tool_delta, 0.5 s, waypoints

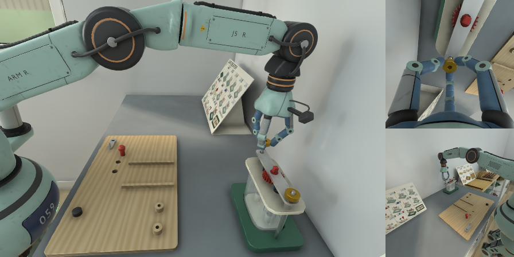R 209 296 465, 1 100 1, -99 0 11, 23, tips 0 -19 145, 17 9 145, -17 10 145. Base. Camera 492, 2 49 87, 100 -4 0

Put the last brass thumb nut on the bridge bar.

R500500509500500500485t500513494i482490489m517490491 B500500500
